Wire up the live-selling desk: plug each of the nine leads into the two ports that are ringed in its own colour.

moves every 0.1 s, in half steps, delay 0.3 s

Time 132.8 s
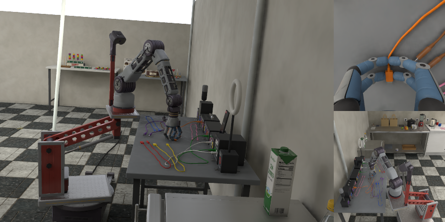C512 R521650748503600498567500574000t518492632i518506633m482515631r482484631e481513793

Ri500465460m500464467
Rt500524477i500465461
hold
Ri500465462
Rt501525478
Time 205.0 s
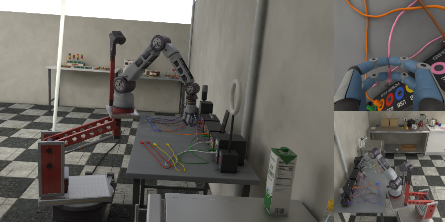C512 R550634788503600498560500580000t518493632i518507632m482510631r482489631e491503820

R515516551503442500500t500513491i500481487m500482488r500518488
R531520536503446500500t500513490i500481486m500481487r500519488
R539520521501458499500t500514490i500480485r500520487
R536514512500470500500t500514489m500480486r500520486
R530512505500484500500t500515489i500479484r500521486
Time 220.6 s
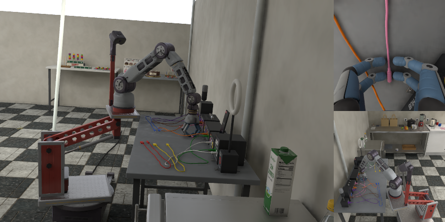C512 R552650774501600497594500534010t518487631i518513631m482513631r482487631e499516809

R500500500500498500500t500504500i500495500m500500499r500500499
R500502500t500504500i500495500m500500499
Rt500505500i500494500
Rt500505499i500494499
Rt500505496i500493495m500494497r500506497
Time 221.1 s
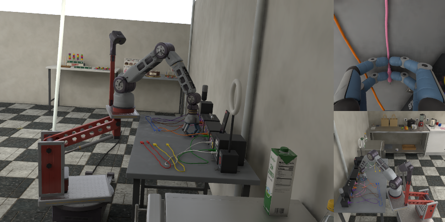C512 R552650774501600497594500535000t518492631i518507631m482510631r482489631e499516809

Ri500492495m500493497
Rr500506498
Rt500506496i500491495m500493497r500507497
Ri500490494m500492496r500508496
Rt500507495r500509495
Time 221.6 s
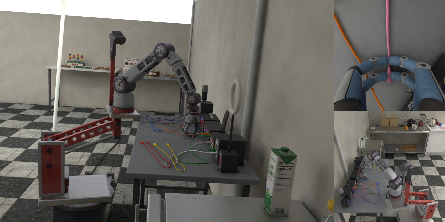C512 R552650774501600497594500535000t518492632i518506632m482510631r482489630e499516809

Rt500508495i500489493m500491495r500510495
R500494500i500488492m500490494
R501482499t500509494i500487492m500489494r500511494
R502464493500496500500i500486491m500488493r500512493
R502448487500486500500t500510493r500513492
R501440469499472501500i500485490m500487492r500514492
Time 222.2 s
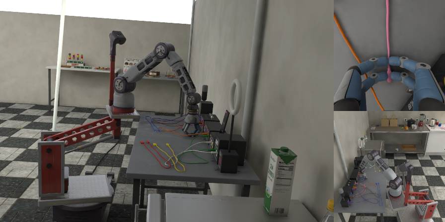C512 R552649774501600497594500535000t518492632i518506632m482510631r482489631e499515809

R500442448499458501500i500484489m500486491r500515491
R495454422498448504500t500511492m500485491
R490470405498440504500t500512492i500483488m500484490r500516490
R486486392497436503500t500512491i500482487
R483494389499434501500i500481487m500483489r500518489
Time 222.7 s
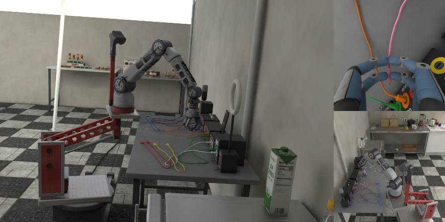C512 R552637767501600496584501554000t518492632i518506632m482510631r482489631e493511808

R486500389497434503500t500513490i500481486m500482488r500518488
R489502389496434501500i500480485r500519487
R495506392496436501500t500514490i500479485m500481487r500520487
R503510398497442500500t500514489i500479484m500480486r500520486
R519518419497450500500t500515489i500478483r500521486
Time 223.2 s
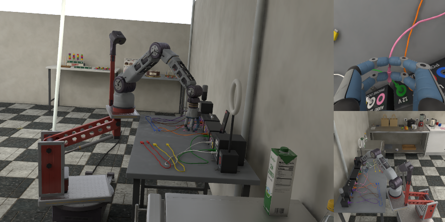C512 R550634740501600495543504590000t518493632i518506632m482510631r482489631e491520794

R537522446497462500500i500477483m500479485r500522485
R546522473497476500500t500516488i500477482m500478484r500522484
R543518490i500476481r500523484
R528510495t500516487i500475480m500477483r500524483
R513506499499500499500m500476482r500524482
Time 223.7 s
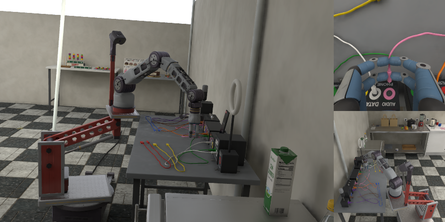C512 R555638719503600494500506600000t518493631i518506632m482510631r482489631e494535784

R503500500t500517487i500474479r500525482
Rt500518486i500474478m500475481r500525481
R500500500t500518485i500473477m500474480r500526480
hold
Rt500519485i500472476m500473479r500527479
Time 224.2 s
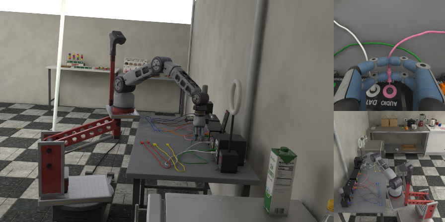C512 R559639719504600493498507600000t518493631i518506632m482510631r482489631e496538784

Rt500519484i500471475m500473478r500528478
R499500499t500520483i500471474m500472477r500528477
Rr500529476
Ri500470473m500471476
Rt500521482i500469472m500471475r500530475
Ri500469471m500470474r500530474
R503500500t500522481r500531473
R511500500i500468470m500469473
R520498501t500522480i500468469m500469472r500532472
R523498501i500467468m500468471r500532471
R517500500t500523479i500467467m500468470r500533470
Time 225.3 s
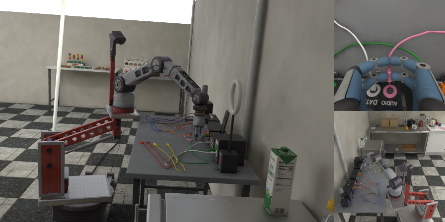C512 R559639718504600493499507600000t518494631i518506631m482510631r482489631e496538784

R514502500i500466467m500467470
R511500500t500524478i500466466m500467469r500534469
R511500500i500466465m500466468r500534468
R511500500t501524477i500465464m500466467
R510500499r500535467
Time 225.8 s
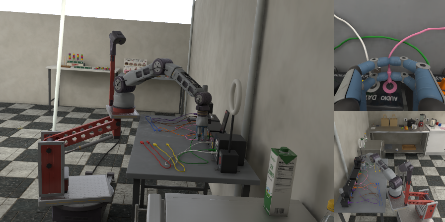C512 R563639719504600493499507600000t518494631i518506631m482510631r482489631e499541784

Rt500525476i500465463m500465466r500535466
Ri500465462m500465465r500536465
Rt499526476m500464464
Rt500526475i500464461r500536463
R504500499i500464460m500464463
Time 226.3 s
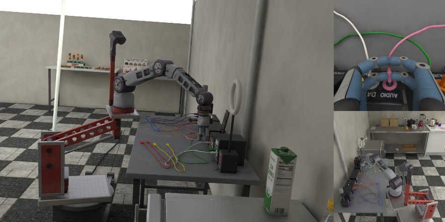C512 R565639719504600493498507600000t519494631i518505631m482510631r482489631e499543784

R510500499
R516500499
R520500501500500500500t499526475
R523498501
R525498501
R521498499
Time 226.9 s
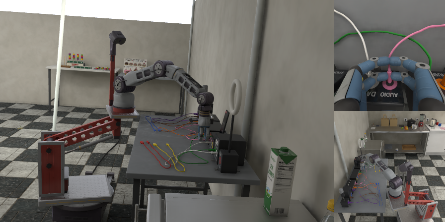C512 R566639719504600493498507600000t519494631i518506631m482510631r482490630e500544784

hold
hold
hold
R508498500
R500498500
R499498501
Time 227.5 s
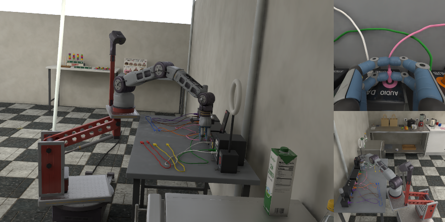C512 R567639719503600494498507600000t519494631i518506631m482510630r482490630e501546784

hold
Rr500536463
hold
hold
R501498499t500523478i500466465m500467467r500534467
R503498500500498500500t500512489i500480483m500479484r500521484
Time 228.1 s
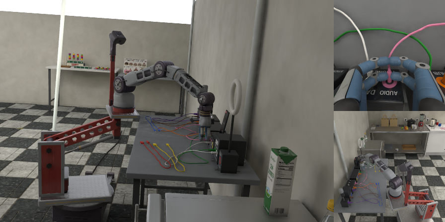C512 R567639719504600493499507600000t519494631i518506631m482509631r482490631e500545784

Rt500496497i500502496m500498496r500502496
Rt500490499i500510499m500507500r500494500
Rt500490500i500512500m500508500r500493500
R501498499i500511502m500509501r500493501
R497486500t500497501i500504501m500504501r500497501
R492472500t499500500m500500501
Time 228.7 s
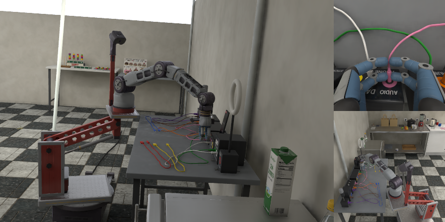C512 R568639719504600493498507600010t519486630i518512629m482513630r482486630e501545784

R473458501t500501500m500499500r500501500
R452456499t500501500
R431454499m500499500
R421460501
R424466501
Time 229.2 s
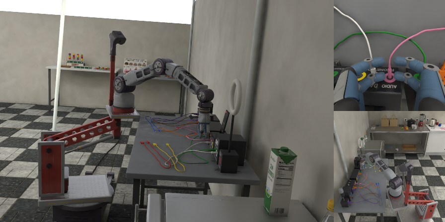C512 R563632719504600493498507600017t519484631i518516630m482517631r482483631e497537785

R439476500
R466488499
hold
hold
hold
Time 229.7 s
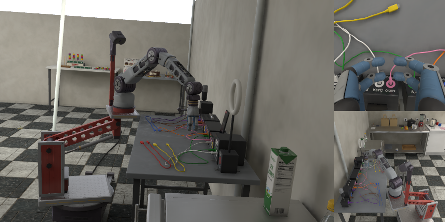C512 R547624718504600493498507600016t519484631i518516630m482516631r482484631e487523787

hold
hold
R501498501
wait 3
B500501500
B502509500
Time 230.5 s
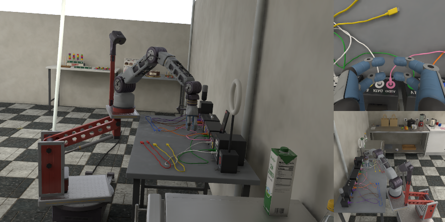C512 R547624718504600493498507600016t519484631i518516630m482516631r482484631e487523787

B506524500
B510538500
B512545501
B511540501
B507526500
hold
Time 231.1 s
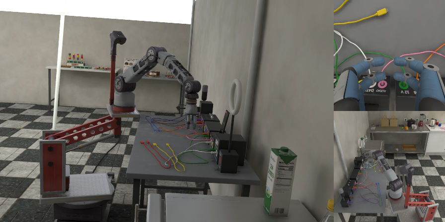C512 R547624732504600493498507600016t519484631i518516630m482516631r482484631e487523800

R500500497
hold
hold
hold
hold
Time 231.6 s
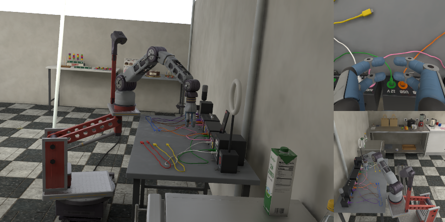C512 R547624738504600493498507600016t519484631i518516630m482516631r482484631e487523807

R490502515500508500500t500497500i500503500m500504500r500497500
R478504532500518500500t500496500i500504500r500496500
R465506550501530501500
R454510562503538500500
R445512576503546500500
R438514586503550500500
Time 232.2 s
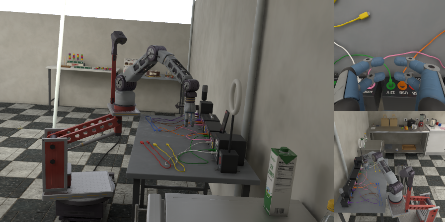C512 R544625742503600493506507600022t519481631i518519630m482519631r482481631e485519810

R435518591504552502500
R434516590504554502500
R435518591504554502500
R435518591503552500500
R435520591503552500500
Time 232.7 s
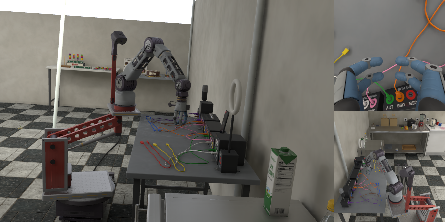C512 R529628762501600495545505589024t519480631i518520630m482520631r482480631e478505820

R436520590504554499500
R436524590504554499500
R437526587504552499500
R444528578503548500500
R451528565503544500500
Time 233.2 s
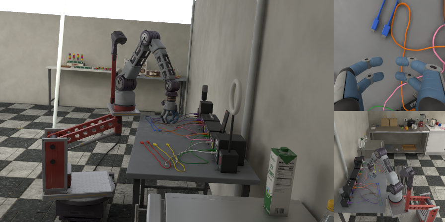C512 R512633785499600497581502559024t519480631i518520630m482520631r482480631e471496829

R465528550503534500500
R475524535501526499500
R487514518
hold
R500500500
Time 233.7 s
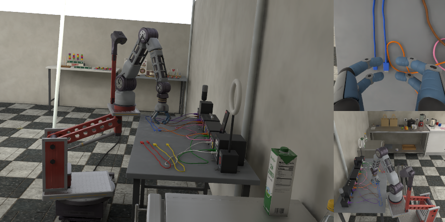C512 R500640802500600500597500526024t519480631i518520630m482520631r482480631e470494832

hold
hold
R483500497502500496500t500502500m500499500r500501500
R466502493502500493500i500498500m500498500r500502500
R455502490502500490500
R461502490502500490500
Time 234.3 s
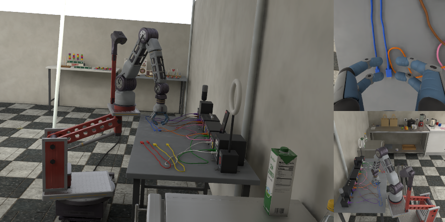C512 R497642803502600500597498522023t519481631i518520630m482519631r482480631e469494832

R472500493
hold
hold
hold
R500514500501500499500t500502500i500497500m500498500r500503500
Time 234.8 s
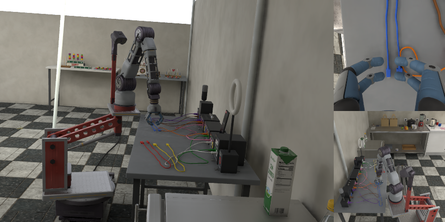C512 R490642801507600501597493522020t519482631i518518630m482518631r482482631e463492829

R499528499502500496500t500505497i500492496m500491496r500509496
R499536499502500496500t499500500i500499500m500498500r500501500
R499532499502502496500t500501499i500497499m500496498r500504498
R501526499t500499502i500502503m500503502r500498502
R500520500500500497500i500501501m500502501
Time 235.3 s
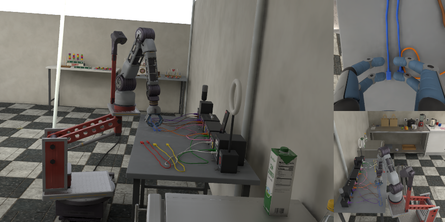C512 R490647801509600502597491522014t518484630i518514629m482513629r482486629e465495825

Rt500500501i500501501
hold
R500500500r500499500
hold
hold
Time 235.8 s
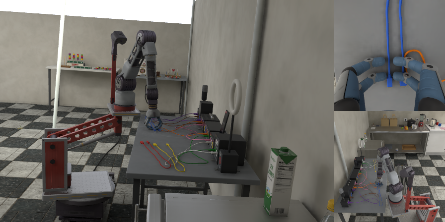C512 R490650801510599502597489522015t518484631i518515630m482515630r482485630e467498822

Rt500504500i500497500m500497500r500504500
Rt500505500i500495500m500495500r500505500
Rt500505500
Rt500504500i500495500m500495500r500505500
Rt500503500i500495500m500495500r500505500
Rt500503500i500495500m500495500r500505500
Rt500504500i500495500m500499500r500501500
Rt500504500m500500499
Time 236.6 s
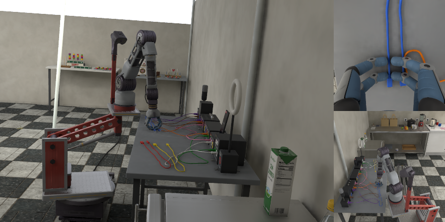C512 R490650801510599502597489522002t518491631i518509631m482509631r482491631e467498822

Rt500504500i500495500m500500499r500500499
Rt500500499i500494499
Rt500501498i500498498m500499499r500502499
Rt500505496i500492494m500493496r500508496
Rt500507496m500492496
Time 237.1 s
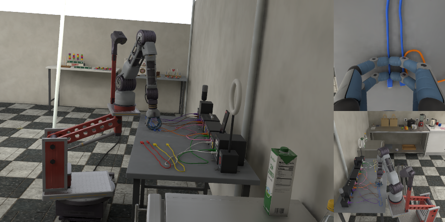C512 R490650801510599502597489522000t518493632i518506632m482509631r482491631e466498822

R500502500i500491494r500509495
R500500500t500507496i500490494m500491495r500510495
R501488501t500508495i500489493m500490494r500510494
R504474502i500488493m500489494r500511494
R507454504500492500500i500487492m500488493r500512493
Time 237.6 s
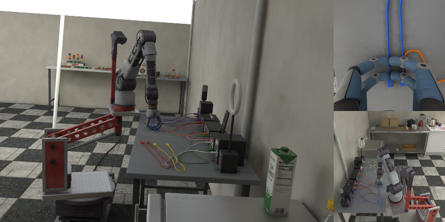C512 R490650801510599502597489522000t518493631i518506631m482509631r482492631e467498822

R512442510501482501500t500509494i500487491r500513492
R529438528501470501500i500486491m500487492
R547444544504462502500t500510493i500485490m500486491r500514491
R563460561504454502500i500484489m500485491r500515490
R571474573504450502500t500511492m500484490
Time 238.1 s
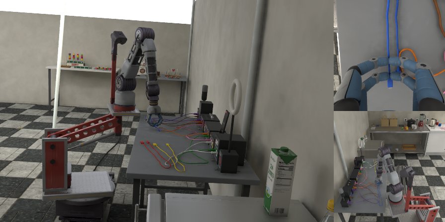C512 R492641803510599504595490529000t518493631i518506631m482509631r482492631e462491832

R577488582504448502500i500483488m500484489r500516489
R578492583504446502500t500512491i500482487m500483488r500517488
R580498582504446502500m500482488r500518488
R577500582503446503500t500513491i500481486r500519487
R578500580503448503500t500513490i500480485m500481487r500519486
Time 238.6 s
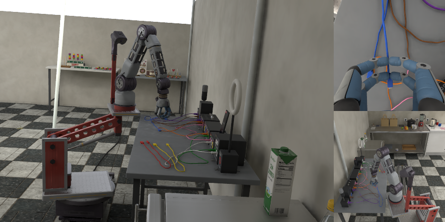C512 R508633820505599510576490565000t518493631i518506631m482509631r482492631e469489844

R580500582503448503500t500514490m500480486r500520486
R581502580503448503500t500514489i500479484r500521485
R581506577503448503500t500515489i500478483m500479485r500521484
R581510569503450503500t500515488i500477482m500478484r500522483
R580514559503456503500t500516488r500523483
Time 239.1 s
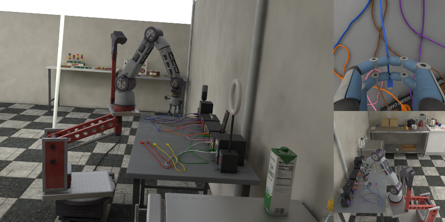C512 R528633841497599512539491592000t518493631i518506631m482509631r482492631e482493854

R574516540501466501500t500516487i500476481m500477483r500523482
R566520523501476501500t500517487i500475480m500476482r500524481
R551518510500486500500t500517486i500474479m500475481
R538514505t500518486r500525480
R520506501t500518485i500473477m500474480r500526479
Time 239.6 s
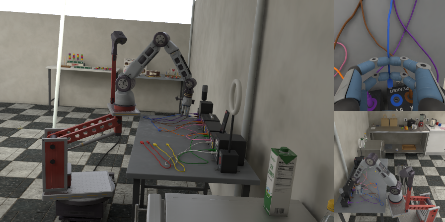C512 R549636856489599510501490599000t518494631i518506632m482509631r482492631e496501860

Rm500474479r500527478
Rt500519484i500472475m500473478
R500500500i500471475r500528477
Rt500520483i500471474m500472477r500528476
R504500502500502497500i500470473m500471476r500529475
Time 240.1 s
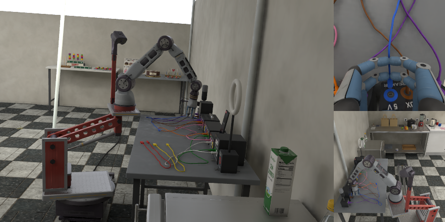C512 R554638857489599510498490599000t518494631i518507632m482509631r482492631e500505861

R511502503500504492500t500521482m500471475
R517502503499504490500i500469472m500470475r500530474
R517502503t500522481i500469471m500470474r500531473
R516500502i500468470m500469473r500531472
R511500500t500522480i500468469m500469472r500532471
R511500500t500523479i500467468m500468471r500532470
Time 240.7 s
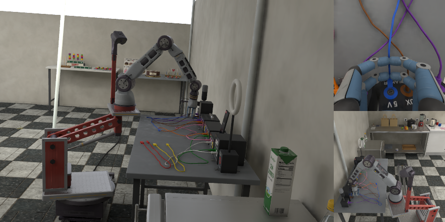C512 R556638857494599509500491600000t518494632i518507632m482509631r482492631e500504861

R514498500i500466467m500468470
R520498501t500524478i500466466m500467469r500533468
R525496501
R526496498t500525477i500465464m500466468r500534467
R521496499t500525476i500465463m500466467r500534466
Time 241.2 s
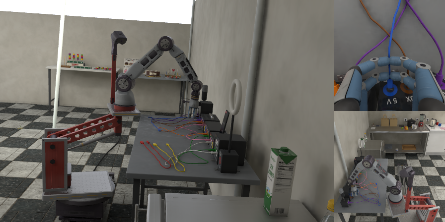C512 R558639857493599510500490600000t518494632i518507632m482508631r482492631e501506861

Ri500464462m500466466r500535465
Rt500526475i500464461m500465465
Rt500526474i500463460m500465464r500536463
hold
Rt500527473i500462458m500464463r500536462
R518496499t500527472i500462457m500464462r500537461
R510496499m500463461
R500496500i500462456r500537460
hold
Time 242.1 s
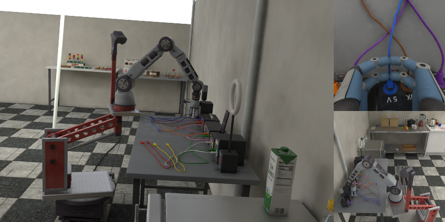C512 R559639857493599510500490600000t519495632i518507633m482508631r482492631e502506861

R500498500
hold
hold
Rt500525475i500464461m500466465r500535465
Rt500513486i500478480m500479482r500521482
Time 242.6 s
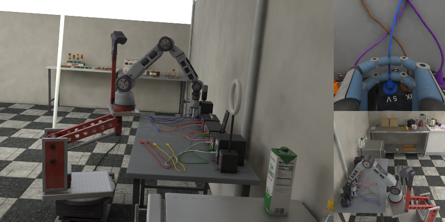C512 R559639857494599509500491600000t519494632i518507633m482508631r482492631e501506861

Rt500496496i500500495m500499496r500500496
Rt500490498i500509498m500508499r500492499
Rt500489499i500512499m500509499r500490499
R500498500m500510501r500490501
R496488501t500497501i500505501m500504501r500496501
R490476501t500501501
R477464496499508499500i500499500m500499500r500501500
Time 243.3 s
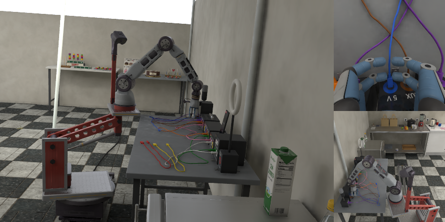C512 R559638857494599509500491600016t519483630i518516630m482516630r482484630e501506861

R464464488499516499500t500501500m500499500r500501500
R446472469499528499500
R434488447497536500500
R423496430497544500500
R419500423497548500500
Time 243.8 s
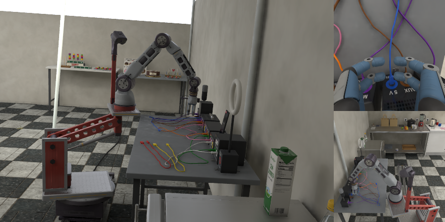C512 R552631855496600509510491599016t519484631i518516631m482517630r482484630e493499861

R418502418494550500500
R418504418494550500500
R418506418496550501500
R418506418496550501500
R419508417494548503500
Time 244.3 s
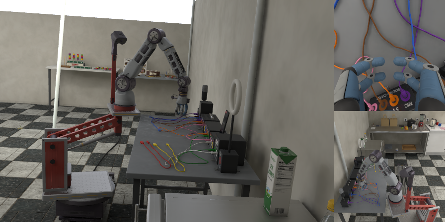C512 R533631835500600507549494587016t519484631i518516630m482516630r482484630e481493852

R419510417494548503500
R420516418494550503500
R422520420494550503500
R427526428496546504500
R440528439497542503500
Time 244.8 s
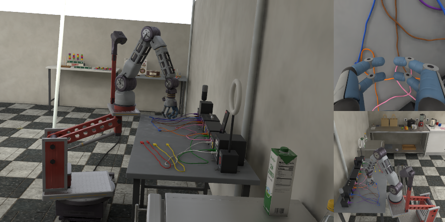C512 R513634814502600503581497559016t519484631i518516630m482516630r482484630e471491842

R456528456497532503500
R471526469497524503500
R486518485
R495508494
R500502500500500500500
